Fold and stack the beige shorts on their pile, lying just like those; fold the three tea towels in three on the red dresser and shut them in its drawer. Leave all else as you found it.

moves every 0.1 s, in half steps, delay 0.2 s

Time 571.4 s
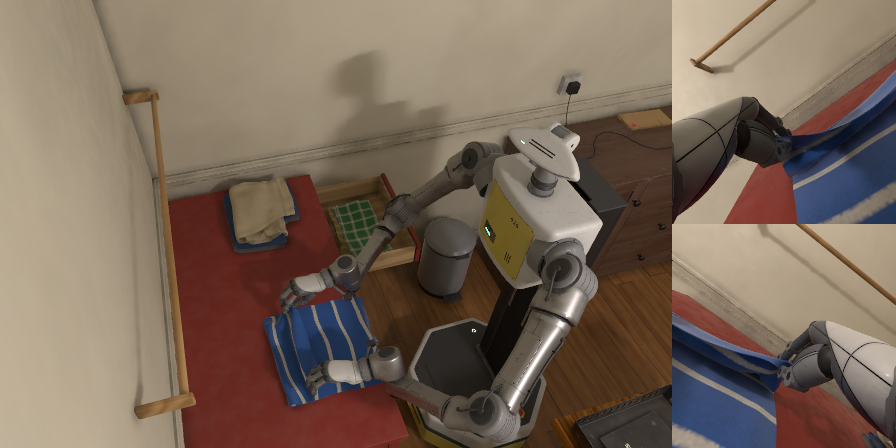C547 R459870495439575475431434472000t519554631i527561637m505555634r489552632e560848585 L482869430435575488574566513000t519446631i527439637m505442635r489448631e591815382

R513518504t503526484 L514520505t503474484
R509510503t503526485 L509512503t503474484
R506504503t503526485 L504504501t503474484
Rt503526485 Lt503474484
Rt503526485 Lt503474484
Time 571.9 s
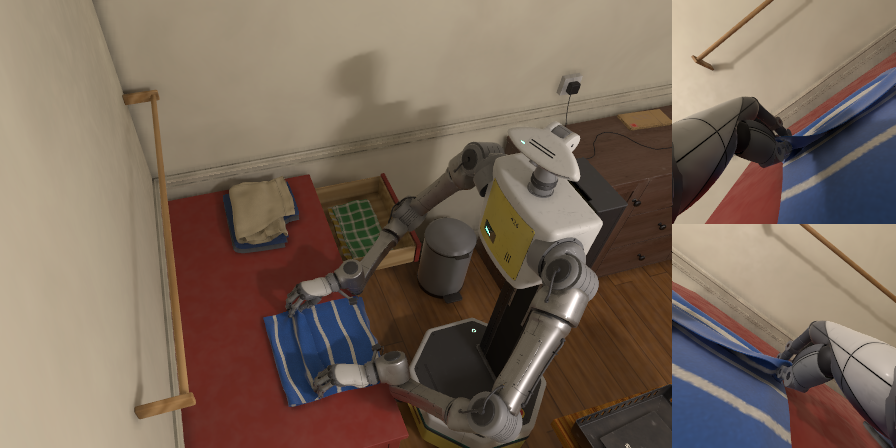C547 R463876496438574475431433472000t519554631i527561637m505555634r489552632e565851585 L486876431434574488573567513000t519446631i527439637m505442635r489449631e593819384

Rt503526484 Lt503474484
Rt503526484 Lt503474484
Rt503526484 Lt503474484
Rt502522488i494477490m501493496r500501500 Lt502478488i494522490m501510495r500498500
R501494499t500509496i496485494m501497498r500503500 L501496501t500491496i495514494m501506497r500496500
R504492498t498491503i498497498m501504501r500508500 L502492504t498509502i499503498m501499499r500491500
R507492501t497485504i499501499m501507501 L503490506t497515503i503501498m501496500r500494500
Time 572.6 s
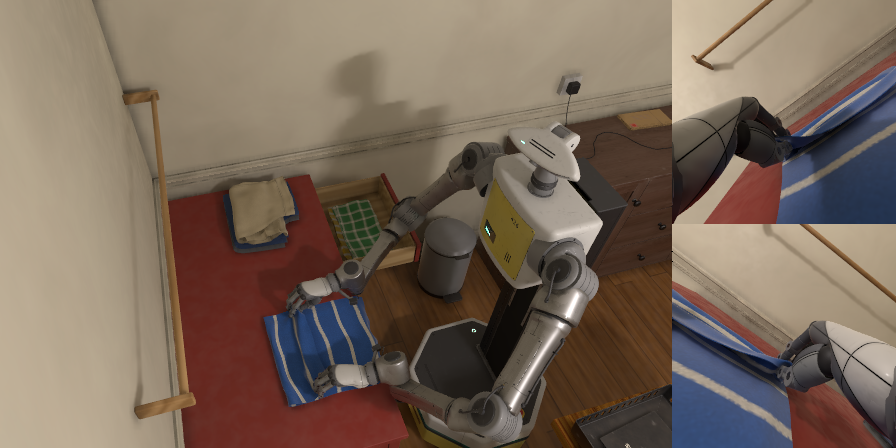C547 R463877496438574475431433472000t519554631i526561637m505555634r489552632e565851585 L486877431434574488573567513000t519446631i523438637m506442635r489448631e593819384

R511492503t497484504i498498498r500507500 L509490505t497516504i501503498r500494500
R517490502t497485503i499499499m501506501r500504500 L514492505t497515504m501496501r500496500
R524492504t499494501i500501500r500504500 L521492507t499507501i500498500m500496500r500495500
R530492506t500499500i500503500m500502500r500503500e510502515 L524492509t500502500i500496501r500496500
R534494511t500500499i500504500m500503500r500504500e513502518 L527494509t500500499m500497499r500497500
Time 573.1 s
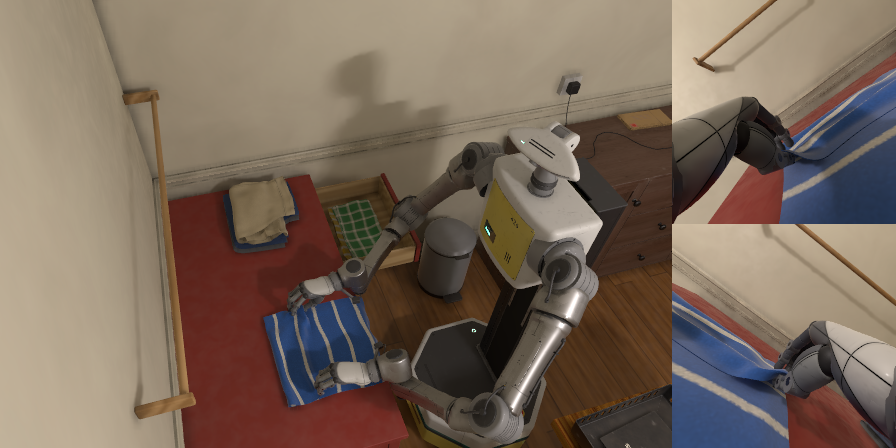C547 R465875496438574475431433472010t516536635i525562635m507562635r489561632e566851586 L488875432434574488573567513009t516464635i525439635m507438636r489438631e594819383

R537494511i500504499e517504519 L530494509i500497500m500498500r500498500
R540490510t500499500i500503500r500503500e519504518 L534492511t500502500i500497500m500497501r500497500
R540488510t499495500i500505500m500505500r500505500e520504519 L534488511t499505500i500494500m500495501r500494500
R528490508t499492500i500507500m500508500r500508500e514502511 L524490509t499508500i500491500m500492500r500491500
Rt498490500i500509500m500510500r500510500e504500504 Lt498510500i500490500m500490500r500489500
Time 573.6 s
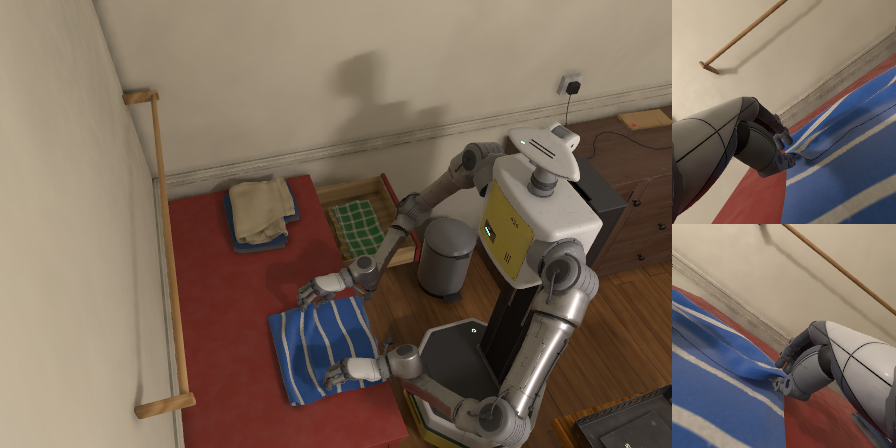C547 R475873499438574475431433472015t516535634i525567635m507566635r489566632e571852591 L495873435434574488573567513016t516465634i525434635m507433636r489433631e598819381

Rt499492500i500507500m500508500r500508500
Rr500505500 Lr500496500
Ri500502500
Rt500501500i500499500m500499500r500499500 L503496500t500499500i500502500m500502500r500502500
R507496501t500499500i500501500m500501500r500501500 L507496501t500501500i500499500m500499500r500499500
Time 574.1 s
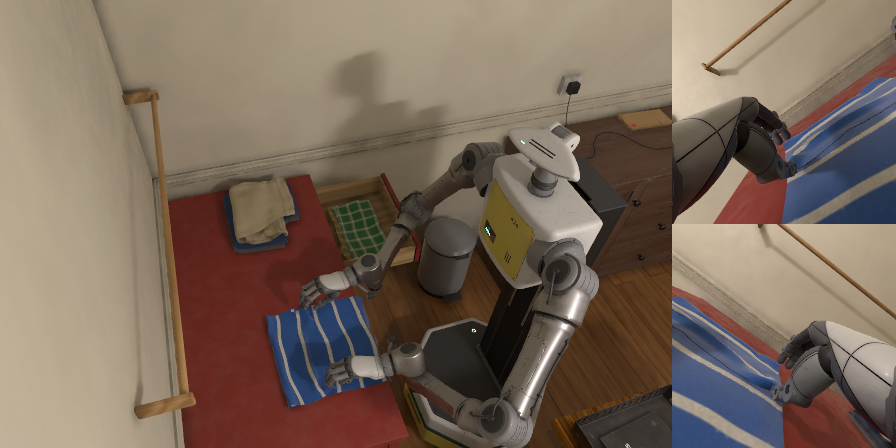C547 R477872500438574475431433472036t514525634i525577635m507577635r489578632e573853593 L497872435434574488573567513037t514476634i525423636m507423636r489422631e599819380

R511496503t500500499i500499500m499500500r500500499 L509496503t500499500i500501500m500501500r500501500
R518496504t500498500i500502500m500502500r500502500 L516496504t500502500i500498500m500497500r500498500
R527494504t500499500i500501500m500501500r500501500 L524494507t500499500i500501500m500501500r500501500e504496496
R538492503t499497500i500503500m500503500r500503500 L534490511t500503500i500497500m500497500r500497500
R550490506500498500500t500499500i500501500m500501500r500501500 L541488515t500499500i500501500m500501500r500501500
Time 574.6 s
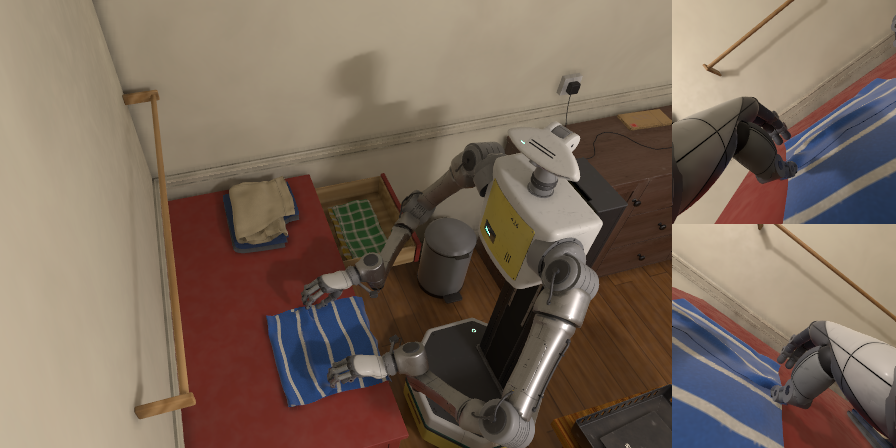C547 R480872500438574475431433472038t514524634i525578635m506578635r489578631e574853594 L500872436434574488573567513038t514476634i525423636m507422636r489422631e600820380

R557490510t499497500i500503500m500503500r500503500e529504522 L550492517500502500500t500503500i500497500m500497500r500497500
R561492511t500499500i500501500m500501500r500501500e532504525 L557492519t500500499i500499500m500500499r500500501
R564494511499498501500t499496500i500504500m500504500r500503500e539504523 L560494519t500503500i500497500m500497500r500497500
R564496514t500499500i500500501m500500499r501500500e544504523 L560496519499502501500t500501500i500499500m500499500r500499500
R565498516499498504500t499497500i500503500m500503500r500503500e553504523 L563500518499502504500t499503500i500498500m500497500r500498500
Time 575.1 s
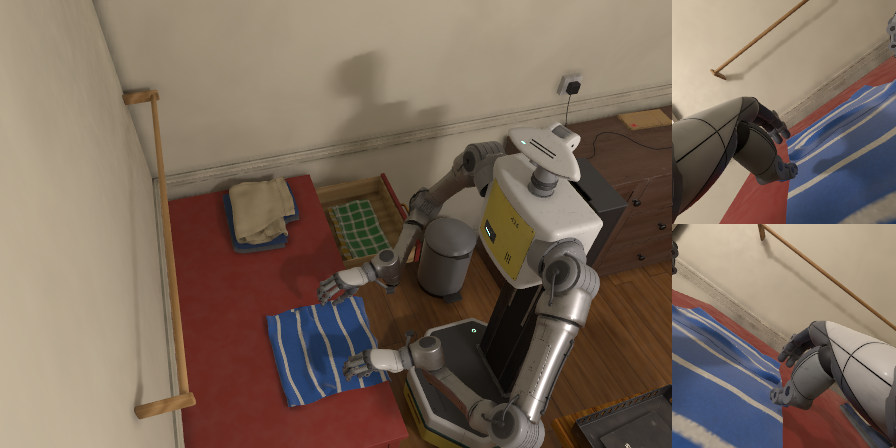C547 R494870502438574474431433471044t514521634i525581635m507581635r489581631e582854599 L512869440434574489573567512041t514477634i525421636m507421635r489420632e605820377

R567500517497498509500t500500499i499500500m500500501r500501500e558502523 L567500520500502508500t500501500m500499500
R568502518496498510500t499497500i500504500m500504501r500504500e560500524 L567500520499502510500t500503500i500497500m500497500r500497500
R565502518496498510500t500499500i500501500m500501500r499500500e557498524 L564502520499502510500t500501500i500499500m500499500r500499500
R563508518495498511500t499496500i500503500m500503499r500503500e554496524 L564508520497502514500t500503500i500497500m500497500r500497500
R560516519492498517500t500500501i500499500m500500499r500501500e547492526 L561516517496500518500t500501500i500499500m500499500r500499500
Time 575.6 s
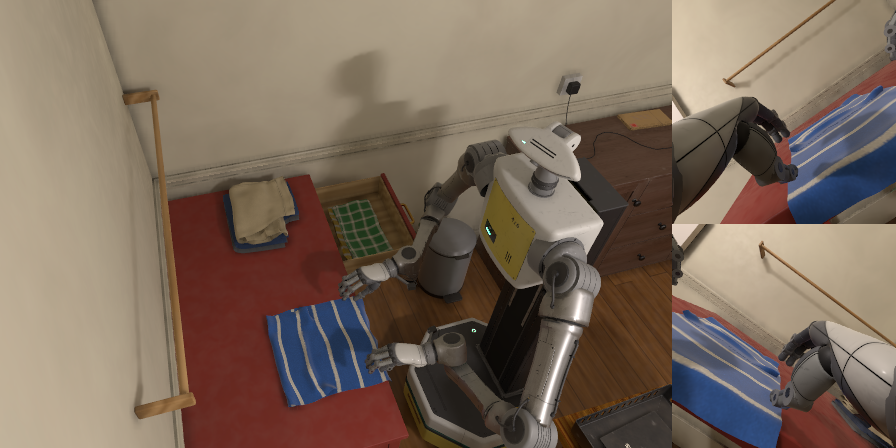C547 R512869507434570471436428472050t513518634i525584636m507584636r489585631e597855606 L529869445429570489569572510047t513480634i525418636m507418635r488417631e613824376

R548530516490498519500t499497500i500503500m500503500r500504500e527490523 L550530515496500521500t500503500i500497500m500497500r500497500
R534544511490498519500t499496500i500505500m500504500r500504500e502492516 L536542512496500524500t499506500i500495500m500495500r500495500
R520546505492498517500i500505500r500504500 L521546507498500523500i500494500m500495500r500495500
R506540503495498511500 L511542503498500517500i500496500r500496500
R501530501496496507500m500501500 L506530500499500513500
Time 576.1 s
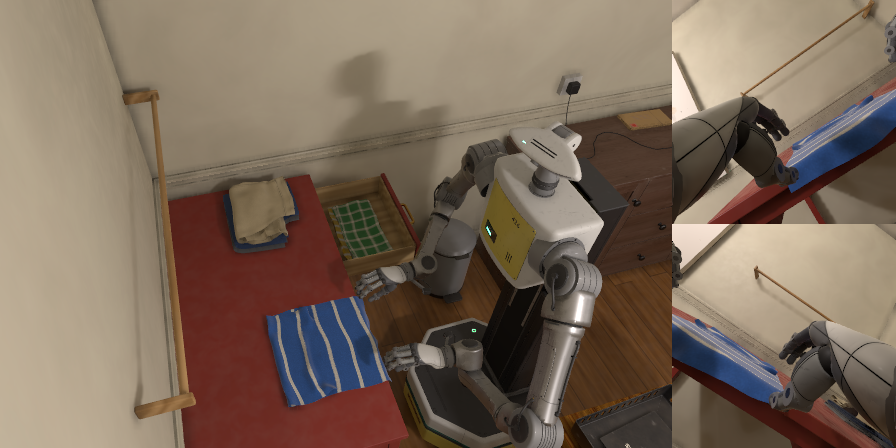C547 R524876510425556466449417477058t513514634i525588636m507588635r488589631e607853612 L542876449417555488554583508056t513485634i525413636m507413635r488412632e621833381

R501520501 L503520500499500510500e493510513
R500510500 L501510501
R500502500500500500500 L501504501
hold
hold
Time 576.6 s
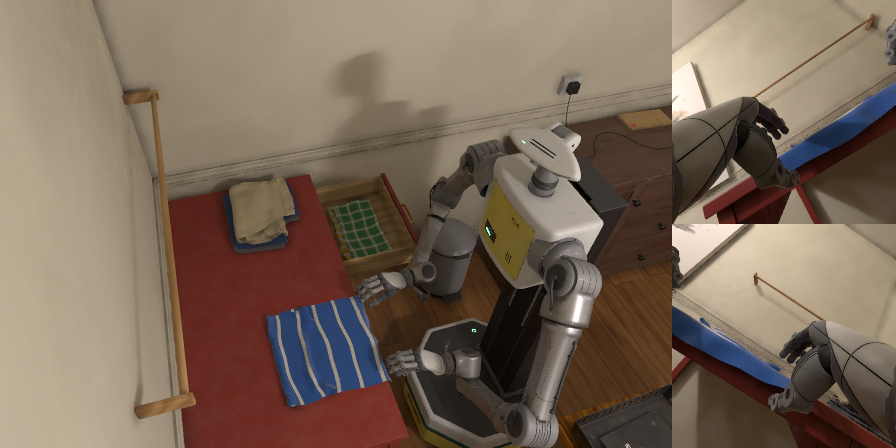C547 R524882510423552463453414478061t512512634i525590636m507589635r489590631e603852612 L542882449412547487546588507061t512488634i525410636m507411635r488410631e621838386

hold
R500500500 L497504500
R497500500 L493510499
R491498497 L487510496
R487498496 L480510495
R483498495 L476506493
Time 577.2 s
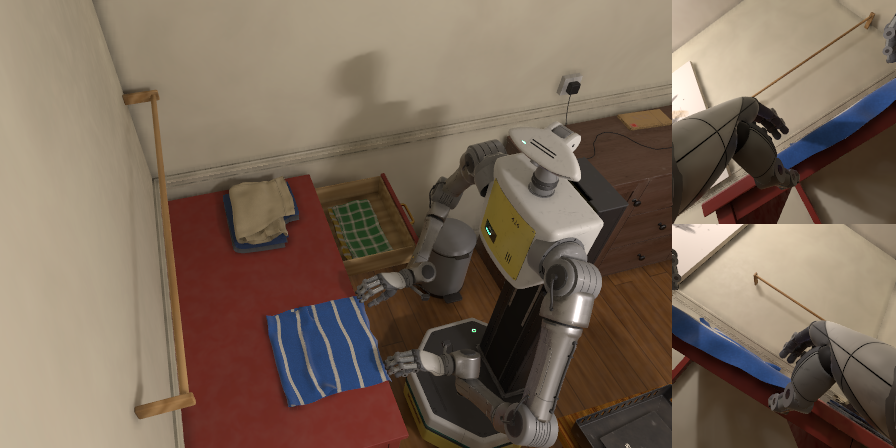C547 R524882510423552463453414478061t512512634i525590636m507589635r489590631e603853612 L542883449413547487546588507061t512488634i525410636m507411635r488410631e621838386

R480498495 L474502492
R480498495 L476500493
R480498495 L477498495
R484498496 L484494496
R489496497 L491490497
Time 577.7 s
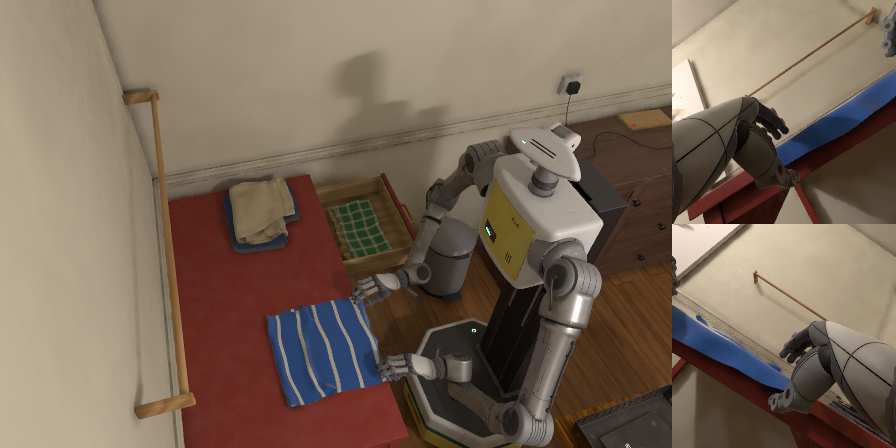C547 R519882509423552463453414478061t512512634i525590636m507589635r489590631e599853610 L535885447413547487546588507061t512488634i525410636m507411635r488410631e618838387

R496492499 L500486500
R500490500 L504484501
R501488501 L509484503e496490493
R501488501 L510484501
R501486501 L507482501
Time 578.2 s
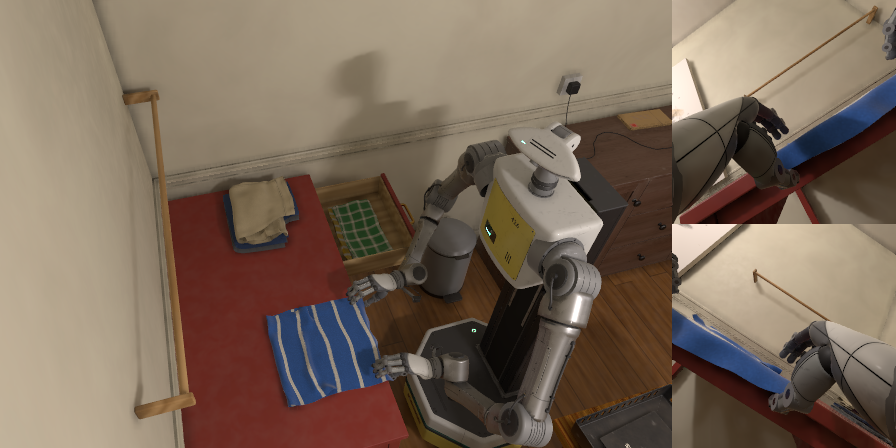C547 R516881508423552463453414478061t512512634i525590636m507589635r489590631e598853609 L533883446413547487547588507061t512488634i525410636m507411635r488410631e617837386

R503486500 L507480501
R503486500 L504478501
R503486500 L503480503
R504488501 L503484503
R504490501 L504486501
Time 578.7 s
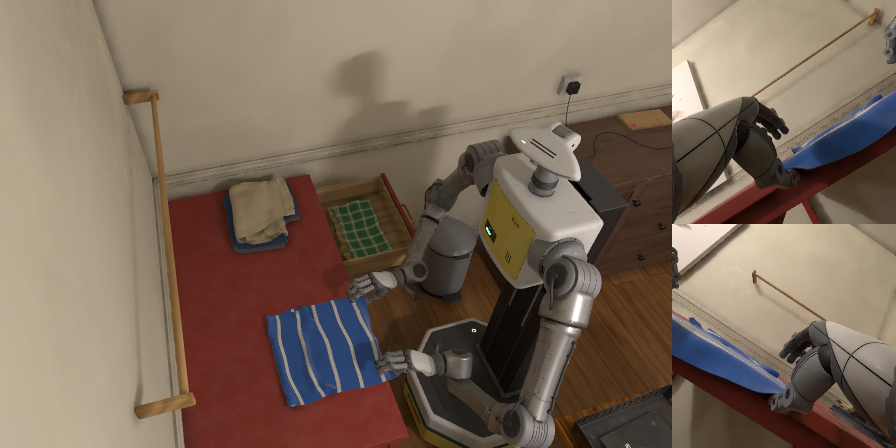C547 R516878508423552464453414478061t512512634i525590636m507589635r489590631e599853610 L535878446413547487547588507061t512488634i525410636m507411635r488410631e617835384

R503490503 L503488500
R501490501 L503490500
hold
L501496501
hold
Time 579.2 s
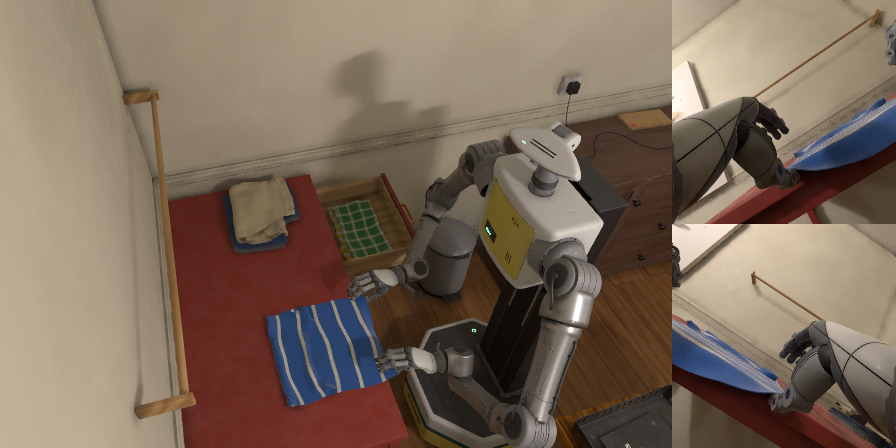C547 R517875508423552463453414478061t512512634i525590636m507589635r489590631e599853611 L535875447413547487547588507061t512488634i525410636m507411635r488410631e618834383

hold
R504500501t500502500i500499500m500498500r500498500 L503502500t500497500i500501500m500502500r500502500
R504502501t500505500i500498500m500499500r500495500 L506504500t500495500i500502500m499501500r500505500
R504504504t501517498i500491499m500495499r500494500 L506504500t501483498i499509499m499505499r500506500
Rt500502500i500498500m500498500r500498500 L506504500t500498500i500502500m500503500r500502500
R504504501t500501500i500496500m500495500r500497500 L504504501t500498500i500503500m500505500r500503500
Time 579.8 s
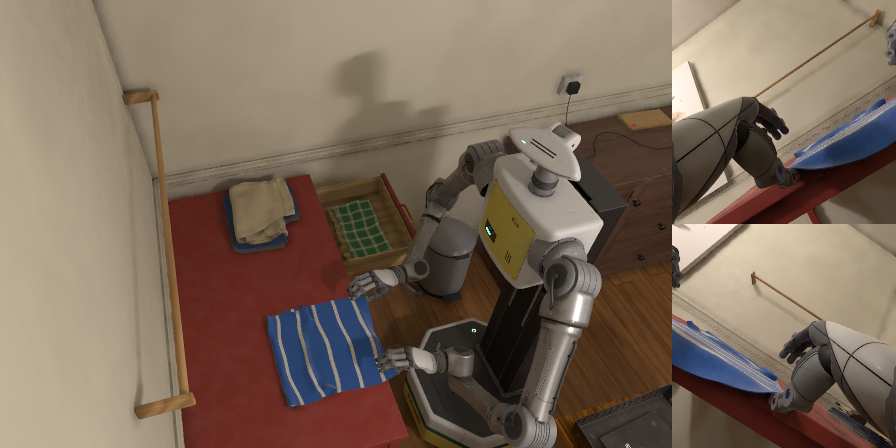C547 R517875508423552463453414478059t513514634i525589636m507588635r489588631e599853611 L535875447413547487547588507058t513485634i525411636m507412635r488412632e618834383

R504504501t500499501i500497501m500496501r500496500 L504504501t500499500i500502500m500501500r500505500
R506504503i500495500m500496500r500495500 L504504498t501483497i499510499m500504499
Rt501504500i500495500m500495500r500495500 L504502498t500499500i500502500m500502500r500502500
R503504503t501504500i500495500m500495500r500496500 L504502501t500500501i500503500m500504500r500503500
R503504503t501504500i500495500m500495500r500495500 L504504501t499503502i501504501m500504501r500505500
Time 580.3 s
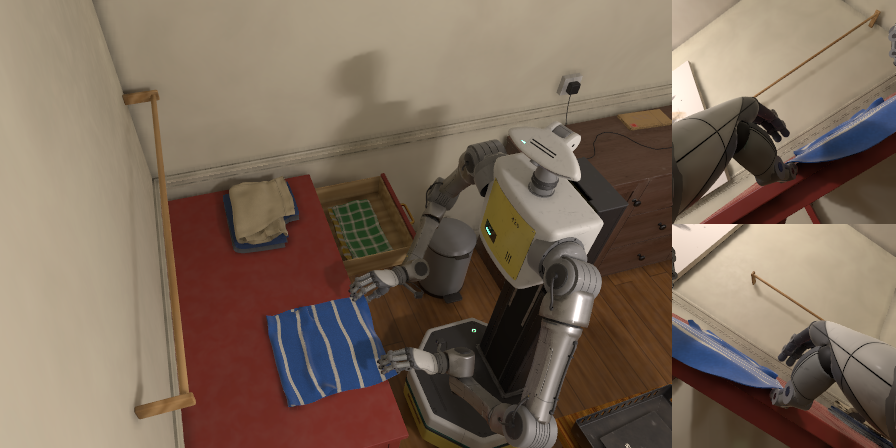C547 R518877509423552463453414478045t514521634i525581636m507582635r489582631e600852611 L536876447413547487547588507041t514475633i524419635m506417635r488419632e618835383

R506504503t501504500i500496500m500495500r500496500 L504504498i500505500m500504500
R506504503t501504500i500496500m500495500r500495500 L504504498t501496500i500505500m500505500r500506500
R503504503t501504500i500496500m500495500r500496500 L506504500t501496500i500504500m500505500r500505500
R503504503t501504500i500495500m500495500r500496500 L504502501t501495500i500505500m500505500r500505500
R504502501t501504500i500496500m500496500r500496500 L504502501i500505500m500505500r500504500
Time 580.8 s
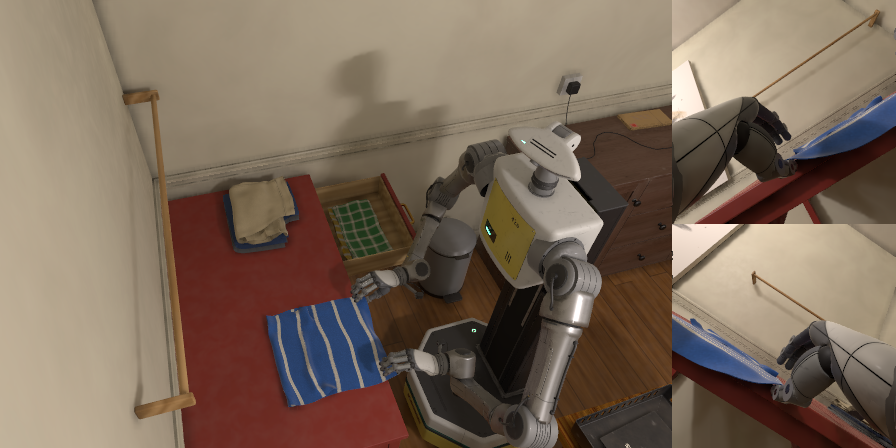C547 R518878509423552463453414478032t515526634i525575636m507575635r489575631e600852612 L537878446413547487547588507033t515473635i525425635m506423635r489425632e619835384

R506502503t501504500i500495500m500496500r500496500 L504504501t501496500i500505500m500505500r500504500
R504502504t501504500m500496500r500496500 L504504501t501496500i500504500m500505500r500504500
R503504503t501504500i500495500m500495500r500496500 L506502500t501495500i500504500m500505500r500504500
R504504501t501504500m500496500r500496500 L506504500i500504500m500505500r500504500
R504502501t501504500i500495500m500496500r500495500 Lt501491497i499506498m500502499r500505500
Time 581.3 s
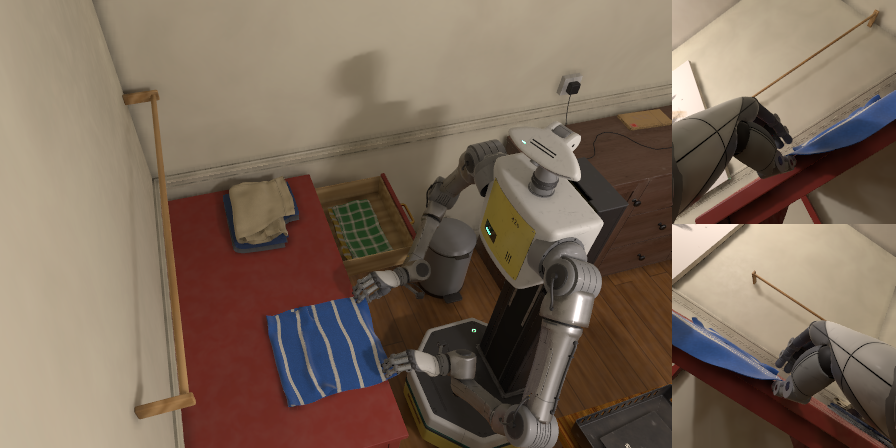C547 R519879510423552463453414478020t516532634i525568636m507568635r489569631e600852612 L538879446413547487547588507019t516467635i525433636m506431635r489432632e620836384

R503504503t501504500m500496500r500496500 L503504500t502479493i498513496m500506498r500506500
R503504503t501504500 L506504500t500498500i500502500m500502500r500503500e494498500
Rt501507498i499494498m500498499r500496500 Lt499501500i501499500m500500501r500502500
Rt501514495i499490496m500496498r500493500 Lt501487495i499509497m500504499r500503500
Rt500500501i500501500m500501500r500501500 L500498500t503472487i498516493m500509496
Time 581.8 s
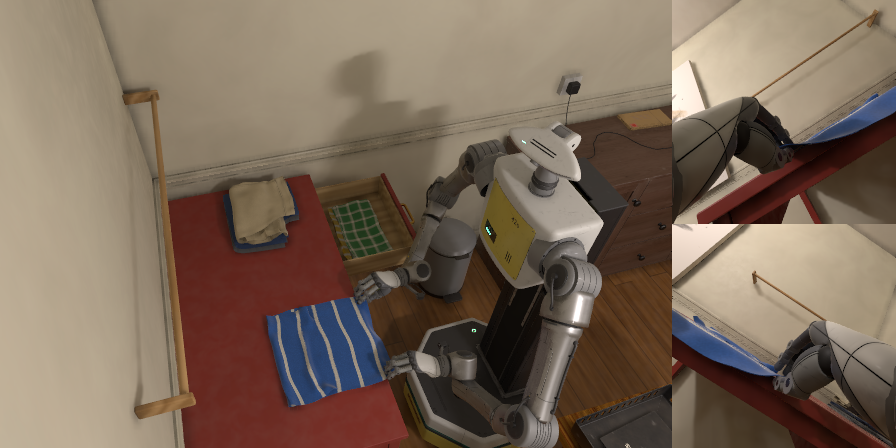C547 R520880510423552463453414478008t516538634i525562636m507562635r489562631e600852612 L539880446413547487547588507000t518455632i524440634m506437634r489439632e620836384

Rt500505499i500498500m500498500r500499500 Lt503470484i497517492m500510495
Rt501518492i498490496m500494498r500498500 Lt503470484i497518492m499509496
R501500501t504533482i497480491m499489495r500495500 Lt503470484m499509496r500501500
Rt504532482i497480490m499490495r500495500 Lt503471484i498519491
Rt503530484 Lt503471484i497520491m500509496r500502500
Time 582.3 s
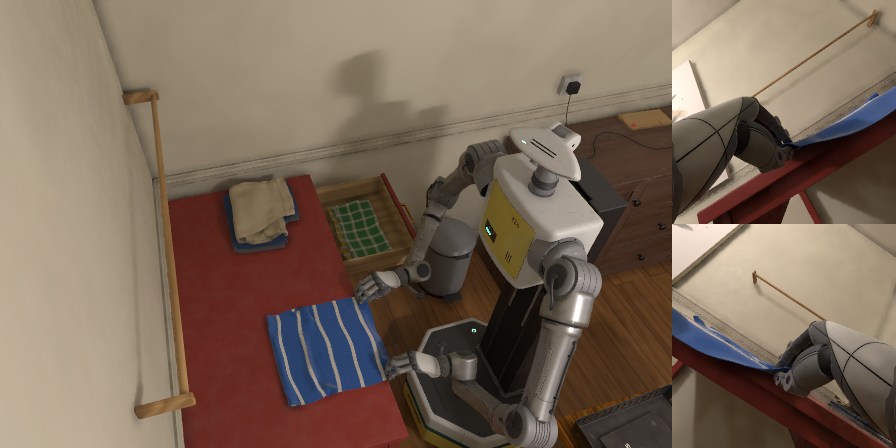C547 R520881510423552463453414478000t518545633i524558635m507559634r489559632e600852612 L539881446413547487547588507000t518453632i523440634m507440634r489442632e619836384

Rt503529484 Lt503472484
Rt503529484 Lt503472484i498522490
R503498500t503529484 Lt503473485
Rt503529484 Lt503472485
Rt503529484i500479490 Lt503472485m500508497r500501500
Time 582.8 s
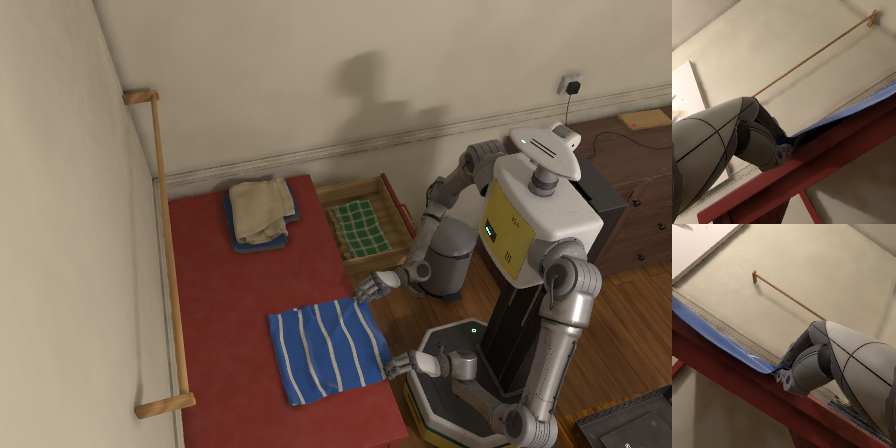C547 R520881511423552463453414478000t518547632i521558634m506556633r489554632e600852612 L539881446413547487547588507000t519451631i520438635m506442633r489444632e619836384

Rt503529484 Lt503473485
Rt503529484m500492496 Lt503472484
Rt503529484 Lt503472484i496522490
Rt503529484r500499500 Lt503472484
Rt503529484 Lt503472484m499509496r500501500
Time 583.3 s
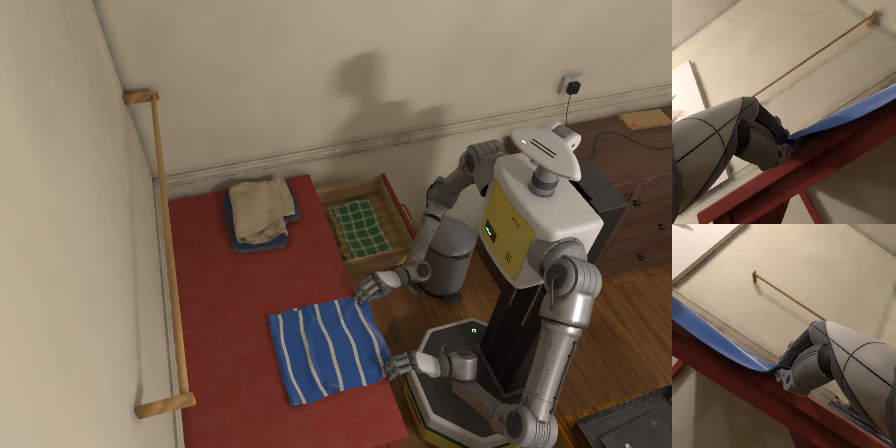C547 R520881511423552463453414478000t518548631i523558635m506556634r489554632e600852612 L539880446413547487547588507000t519450631i525440635m506442634r489445632e619836384

Rt503529484 Lt503472484
Rt503529484 Lt503472485
Rt503529484 Lt503472484m500508496
Rt503529484 Lt503473484
Rt503529484 Lt503473484
Rt503529484 Lt503473484
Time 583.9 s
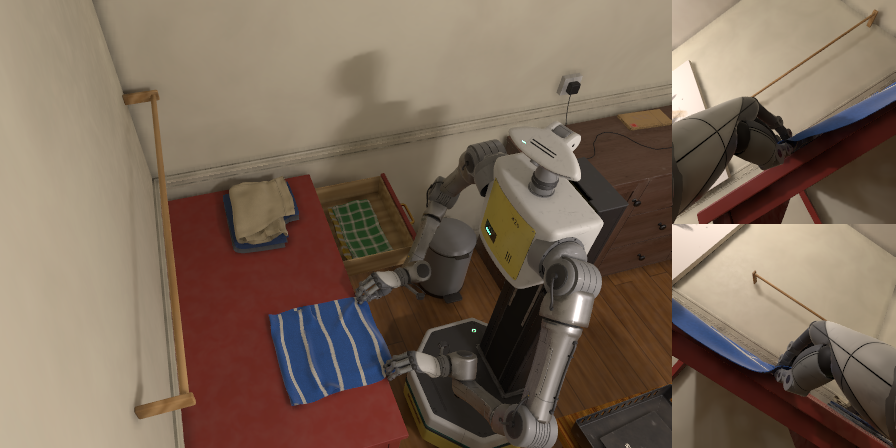C547 R520881511423552463453414478000t518548632i523558635m506556634r489553632e600852612 L539881446413547487547588507000t519449631i528441635m505443634r489446632e619836384

Rt503529484 Lt503473484
Rt503529484 Lt503473484
Rt503529484 Lt503473484
Rt503529484 Lt503473484
Rt503529484 Lt503473484
Rt503529484 Lt503473484
Rt503529484 Lt503473484
Rt503529484 Lt503473484
Rt503529484 Lt503473484
Rt503529484 Lt503473484
Rt503529484 Lt503473484
Rt503529484 Lt503473484
Rt503529484 Lt503473484
Rt503529484 Lt503473484
Rt503529484 Lt503473484
Rt503529484 Lt503473484
Rt503529484 Lt503473484
Rt503529484 Lt503473484
Rt503529484 Lt503473484
Rt503529484 Lt503473484
Rt503529484 Lt503473484
Rt503529484 Lt503473484
Rt503529484 Lt503473484
Rt503529484i497478490 Lt503473484
Rt503529484 Lt503473484
Rt503529484 Lt503473484
Rt503530484m500491496 Lt503473484
Rt503530484r500499500 Lt503473484
Rt503530484 Lt503473484
Rt503529483m499490495 Lt503473484
Rt503529483i494478489 Lt503473484
R501496501t503529483 L501498501t503473484
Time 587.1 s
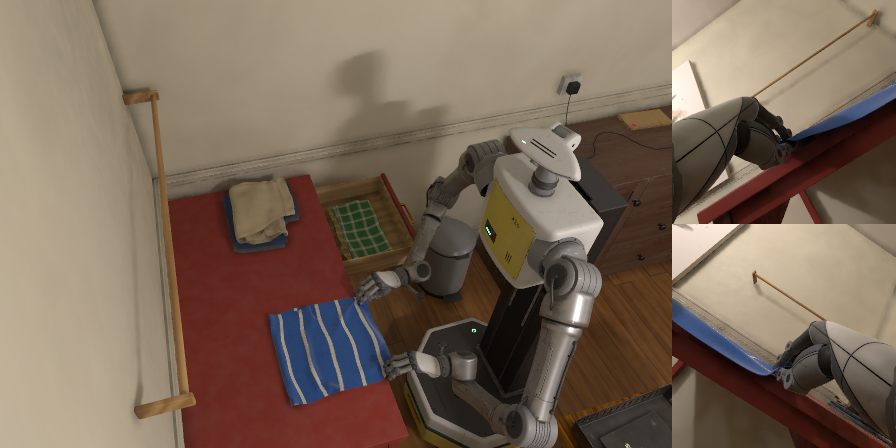C547 R520881511423552463453414478000t519549632i526558635m507557634r489552632e600852612 L539881446413547487547588507000t519449631i528441635m505443634r489446632e619836384

R501492501501500499500t503529483 L501492501500500497500t503473484
R500486500503500497500t503529484 L500486500500500494500t503473484
R497478500503502494500t503529484 L497478497501500490500t503473484
R496472499503502491500t503529484 L494472497501500487500t503473484
R494466497504502490500t503529484 L491464497504500484500t503473484
R489460497507502487500t503529484 L489460497504500482500t503473484
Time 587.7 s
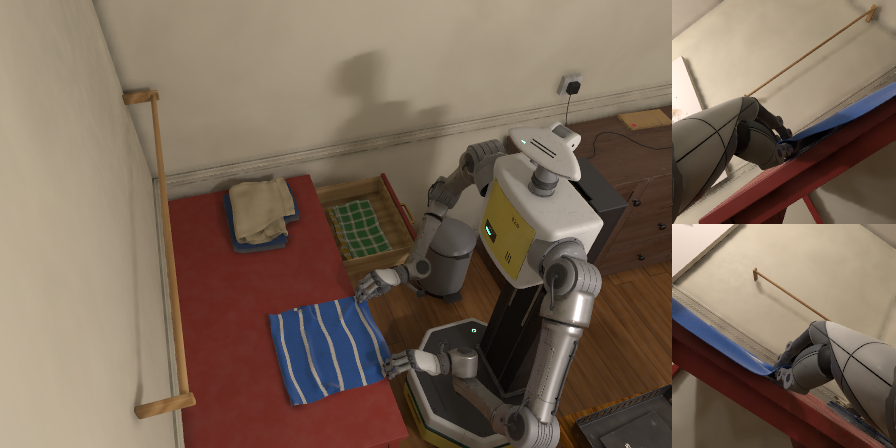C547 R519878511424555465450417477000t519550631i526558635m507557634r489552632e602852612 L538877446416552487552585507000t519448631i528441635m505443634r489446632e619834382

R484456496508502483500t503529484 L483456498504500479500t503473484e485464475
R479456496508502480500t503529484m498489495 L477458495504500476500t503473484
R473458493508502480500t503529484r500499500 L472460492504498476500t503473484
R467460491509502479500t503529484i494477489 L467460491504498476500t503473484
R463462489511502477500t503528484i494476489 L464462491504500476500t503473484
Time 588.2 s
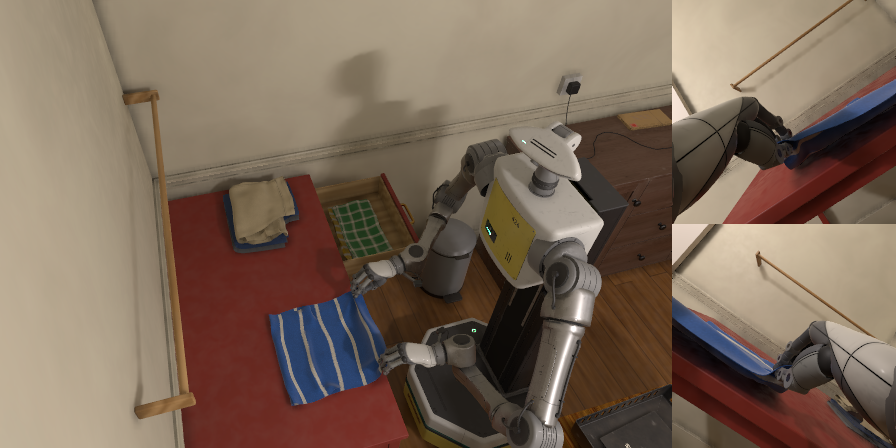C547 R515868510434568470437427473000t519550632i526559636m506557635r489552632e606854609 L533868445428568489568573510000t519448631i528441635m505443634r489446632e617826376

R460468490511502477500t503528484 L463466489502500474500t503473484e464458485
R460472490511502477500t503528484 L460468490504498476500t503473484e459456488
R460472490511502477500t503529483 L460470490504498476500t503473484
R460472487511502477500t503529483 L460474490504498476500t503473484
R459474488511502477500t503529483m500489494 L457476490504498476500t503473485
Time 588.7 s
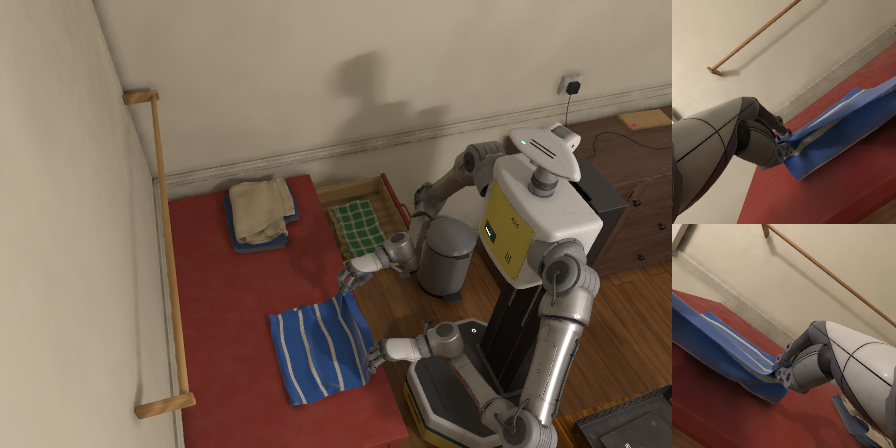C547 R504860507449583477423445467000t519551631i527558636m505556635r489551632e586853605 L523860442446584491582555513000t519448631i528441635m505444634r489446632e609815372

R456476488511502477500t503529483 L456476488504498476500t503473485
R454480487509502476500t503529483 L456478488502498474500t503474485m500508496e455446498
R454482487509502476500t503528484 L454480487504500476500t503474485i492522490r500501500e455444501
R453484488511502477500t503528484 L454484487504498476500t503474485
R456488488511500477500t503528484e430462469 L456490488504498476500t503474485
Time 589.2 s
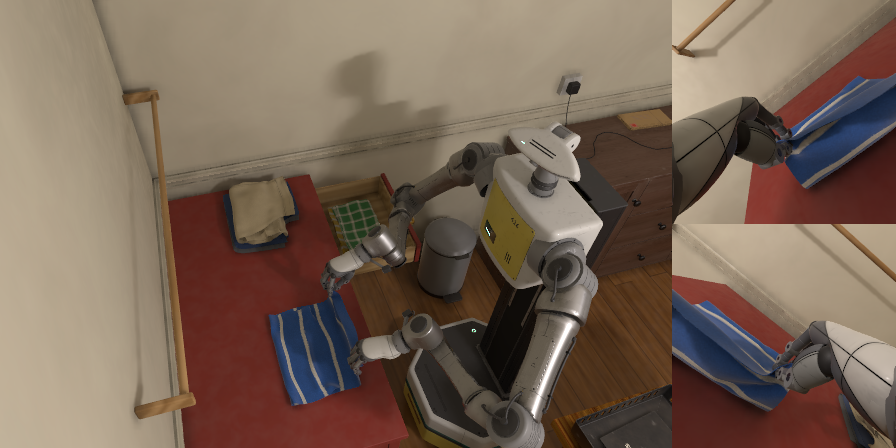C547 R493855503469594486413466464000t519551631i527559636m504555635r489551632e565847597 L512855439467594494593534516000t519447631i528440635m505444634r489446632e599803371

R456494488509500479500t503528484e439462469 L456494488504498476500t503474485
R456502488508502480500t503528484e448468467 L457500490504500479500t503473485
R456508488507502481500t503528484 L459508488505500480500t503473485
R457512490507502481500t503528484 L459514488505498480500t503473484
R457516490507502481500t503528484 L459516488502498480500t503473484m500509496
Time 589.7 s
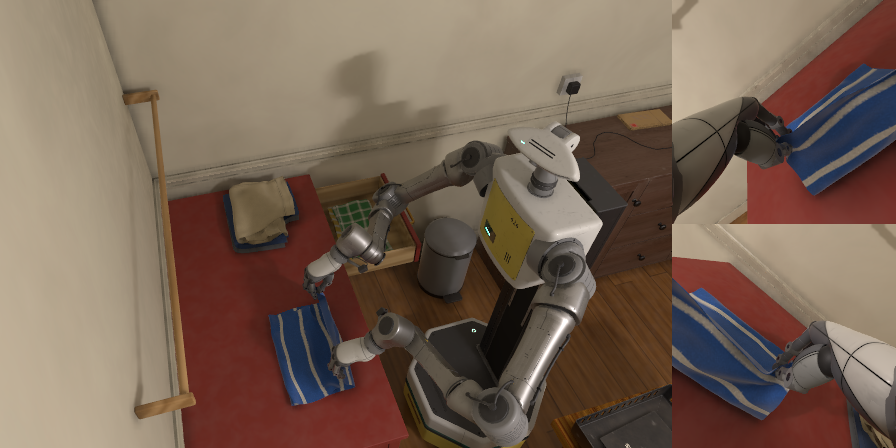C547 R481855500489599495408488463000t519551631i527559636m504555635r489551632e547838589 L500855435488599498598512518000t519447631i529441636m505444634r489447632e589792373

R457520490507502481500t503528484 L460520490502498480500t503473484
R459524488508500483500t503528484 L460522490504498482500t503474484
R460524490508500483500t503528484 L460524490504500482500t503473485i491523490r500501500e460490533
R462524491507502481500t503528484 L462524488504500482500t503473485e461490535
R463524489505502486500t503528484 L463522489503498486500t503473484e461496538
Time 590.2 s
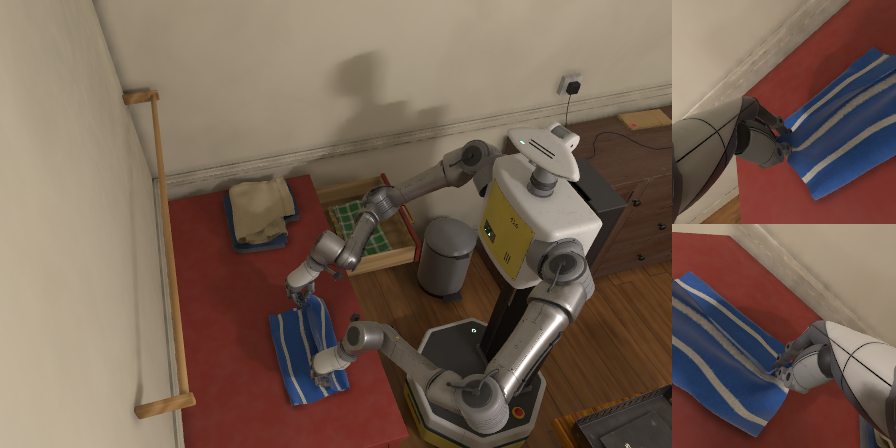C547 R470861497507600503407508463000t519552631i527559637m504555635r489551632e538831578 L490861432508600502598492519000t519447631i529441636m505445634r489447632e579788379

R464524491505502489500t503527484 L466522492501498487500t503473484i493525489m500509496
R467526491505502489500t503527484 L467526491501498487500t503473483i493525488r500501500
R469526492504502490500t503527484 L470528491503498489500t503473484i493526488
R472528492503500491500t503527484 L472526492501498490500t503472483
R476524493503500491500t503527484 L476522493501498493500t503472484
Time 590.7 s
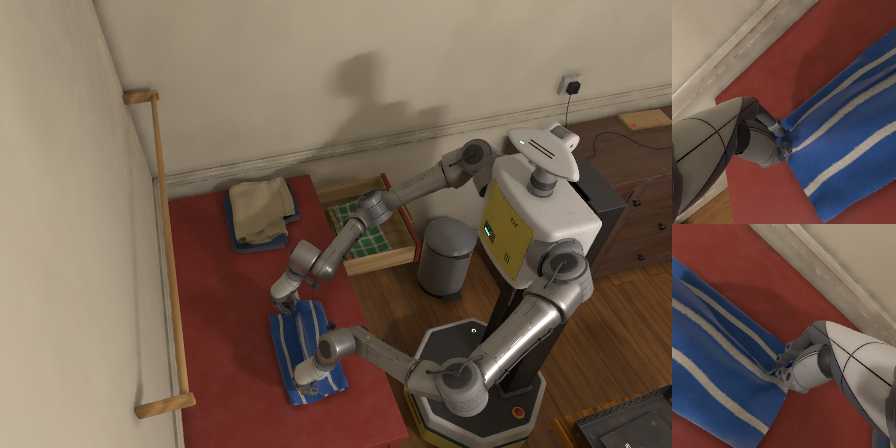C547 R460869494522597508409523466000t519552631i527559637m504555635r489551632e531825567 L480869429523597505595477520000t519447631i526439637m505445634r489448632e570787388

R481518493503502494500t503527484 L483520495501500493500t503472484
R487514496503502497500t503527484 L487516496500500494500t503472483m501508495
R493510499501500499500t503527484 L491508497t503472483
R497504500501500499500t503527484 L497504500500500500500t503472483
Rt503527484 Lt503472483
